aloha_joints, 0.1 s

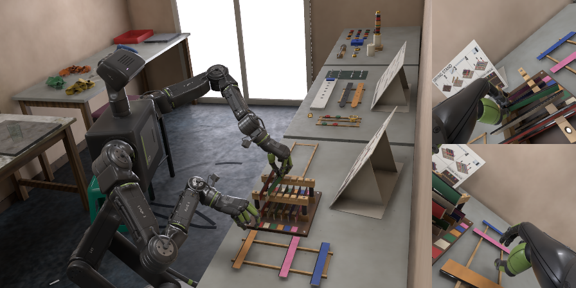R joints 39 42 -72 131 -12 -99 84, 445 -165 110, 40 -11 -91, 87 -25 42, 35, tips 15 22 124, 24 71 125, 6 72 125, -10 40 66, -21 39 59. L joints 104 31 -118 101 56 -49 74, 553 84 155, 5 -1 -100, -96 26 -5, 0, tips 14 -37 125, 23 -50 126, 6 -53 125, -10 -42 56, -22 -42 51. Torso joints 419. Base. Camera 600 -1389 1051, -17 88 -45, 98 12 -13
[1.810, 0.541, -2.058, 1.770, 0.980, -0.847, 1.290, 0.00, 0.014, -0.037, 0.125, 0.023, -0.050, 0.126, 0.006, -0.053, 0.125, -0.010, -0.042, 0.056, -0.022, -0.042, 0.051, 0.683, 0.725, -1.249, 2.290, -0.214, -1.734, 1.470, 0.36, 0.015, 0.022, 0.124, 0.024, 0.071, 0.125, 0.006, 0.072, 0.125, -0.010, 0.040, 0.066, -0.021, 0.039, 0.059, 0.419, 0.000, 0.000, 0.000]

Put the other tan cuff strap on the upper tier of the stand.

[1.807, 0.539, -2.058, 1.767, 0.979, -0.847, 1.291, 0.00, 0.016, -0.050, 0.120, 0.023, -0.048, 0.124, 0.006, -0.050, 0.123, -0.010, -0.042, 0.056, -0.021, -0.042, 0.051, 0.675, 0.762, -1.196, 2.273, -0.021, -1.697, 1.471, 0.37, 0.015, 0.021, 0.125, 0.024, 0.071, 0.125, 0.006, 0.071, 0.125, -0.010, 0.040, 0.065, -0.021, 0.039, 0.059, 0.420, 0.000, 0.000, 0.000]
